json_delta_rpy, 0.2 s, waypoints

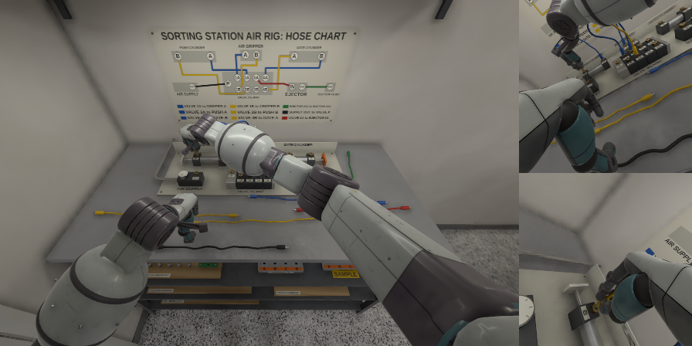R 848 287 94, 32 5 -95, 67 69 27, 0, tips 21 52 152, 35 69 156, 8 61 152. L 466 209 88, 5 0 -100, -99 -9 -5, 35, tips 23 -20 140, 23 -96 142, 9 -54 93. Base. Head 0 45. Camera 117 0 665, 71 0 -71, 0 -100 0

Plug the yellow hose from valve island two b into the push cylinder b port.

{"right": {"position": {"x": -0.4, "y": -1.7, "z": -4.8}, "rotation": {"roll": 1.0, "pitch": -2.0, "yaw": 0.0}, "thumb": {"thumb_x": 3.4, "thumb_y": 18.5, "thumb_z": -7.7}, "index": {"index_x": -4.5, "index_y": -15.5, "index_z": -5.9}, "middle": {"middle_x": -0.3, "middle_y": -6.7, "middle_z": -3.0}}, "left": {"position": {"x": 0.7, "y": 0.2, "z": -0.4}, "thumb": {"thumb_x": -0.3, "thumb_y": 0.1, "thumb_z": 0.2}, "index": {"index_x": 0.2, "index_y": -0.6, "index_z": -0.2}, "middle": {"middle_x": 0.0, "middle_y": 0.0, "middle_z": 0.1}}}
